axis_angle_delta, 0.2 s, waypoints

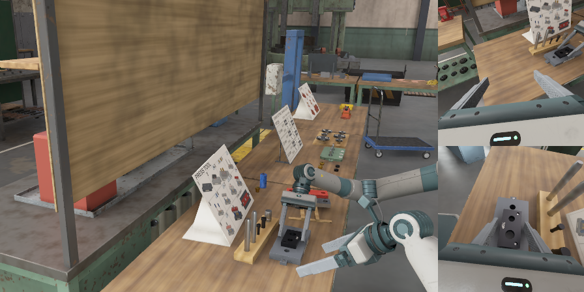R 683 -51 45, 6 68 -73, 100 -9 0, 74. L 583 382 233, 72 -31 -62, -39 -92 1, 128. Base. Camera 572 1304 798, 27 -92 -29, -96 -29 2

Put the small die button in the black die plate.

right position: 0.0 -0.1 0.3
left position: 0.0 0.0 0.0
base: 0.0 0.0 0.0
